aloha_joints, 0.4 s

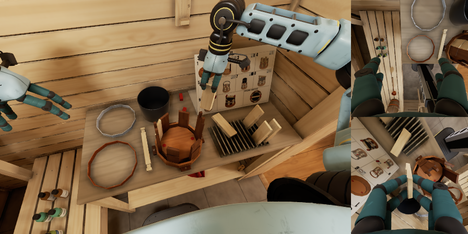R joints 103 55 -95 103 -81 94 86, 470 -240 1100, -1 0 -100, -78 62 1, 5, tips 18 -10 130, 19 11 130, -19 11 130, -19 -10 130. L joints 116 62 -100 110 106 -98 137, 434 264 1153, 0 0 -100, 0 -100 0, 112, tips 19 66 131, 19 -66 131, -19 -66 131, -19 66 131. Torso joints 771. Base. Head -15 54. Camera 124 -20 1461, 56 -15 -81, -26 -96 0
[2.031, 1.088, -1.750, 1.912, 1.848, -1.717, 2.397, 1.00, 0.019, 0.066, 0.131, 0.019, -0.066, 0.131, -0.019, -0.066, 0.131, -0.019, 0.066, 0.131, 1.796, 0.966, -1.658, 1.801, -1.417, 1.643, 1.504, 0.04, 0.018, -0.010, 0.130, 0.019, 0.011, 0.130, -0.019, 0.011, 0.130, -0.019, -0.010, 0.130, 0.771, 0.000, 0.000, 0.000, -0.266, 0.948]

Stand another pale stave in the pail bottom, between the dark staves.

[2.033, 1.089, -1.748, 1.913, 1.850, -1.718, 2.397, 1.00, 0.019, 0.066, 0.131, 0.019, -0.066, 0.131, -0.019, -0.066, 0.131, -0.019, 0.066, 0.131, 1.800, 0.583, -1.617, 1.548, -1.366, 1.662, 1.061, 0.00, 0.018, 0.003, 0.123, 0.019, -0.010, 0.120, -0.019, -0.010, 0.119, -0.019, 0.011, 0.119, 0.770, 0.000, 0.000, 0.000, -0.265, 0.948]
